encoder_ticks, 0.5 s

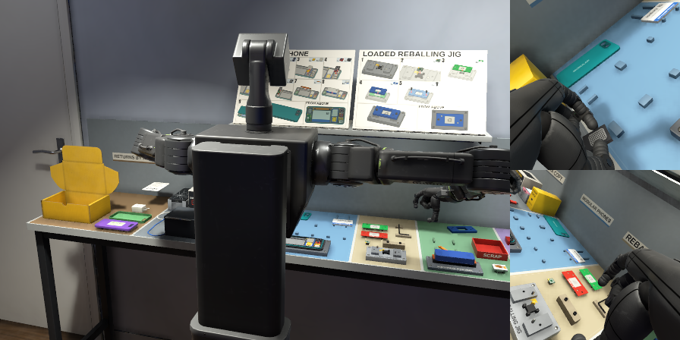R joints 70 107 -90 109 148 -38 -66, 384 -421 171, 14 30 -94, 81 51 29, 39, tips 13 4 96, 13 75 97, 5 37 62, -8 34 56, -18 33 50. L joints 84 50 -114 112 37 -38 82, 502 127 56, -5 -22 -98, -97 23 0, 7, tips 15 -25 91, 15 -51 92, 5 -38 52, -9 -34 48, -18 -34 44. Torso joints 770. Base. Camera -1007 -287 667, 93 26 -26, 27 -96 0
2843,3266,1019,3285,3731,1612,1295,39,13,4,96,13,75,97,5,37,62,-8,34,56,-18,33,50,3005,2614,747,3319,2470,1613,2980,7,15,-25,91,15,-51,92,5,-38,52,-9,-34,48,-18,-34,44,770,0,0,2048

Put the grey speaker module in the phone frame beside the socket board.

2838,3266,1024,3285,3732,1612,1295,39,13,4,96,13,76,97,5,37,62,-8,34,55,-18,33,50,3136,2547,603,3290,2708,1808,2662,0,15,-31,88,16,-45,89,5,-38,52,-9,-34,48,-18,-35,43,769,0,0,2048
